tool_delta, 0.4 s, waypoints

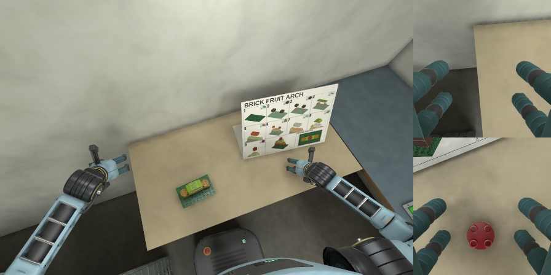R 396 887 296, 7 88 46, 99 0 -16, 68, tips 19 -42 131, 19 42 131, -19 42 131, -19 -42 131. L -355 689 241, -13 82 55, 97 0 23, 63, tips 19 40 131, 19 -40 131, -19 -40 131, -19 40 131. Base. Camera 1708, -2 89 45, 100 3 0

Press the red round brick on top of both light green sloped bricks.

R495498513500500501467t500518500i500482500m500482500r500518500 L500500500500500500501t500500500i500500500m500500500r500500500 B500500500
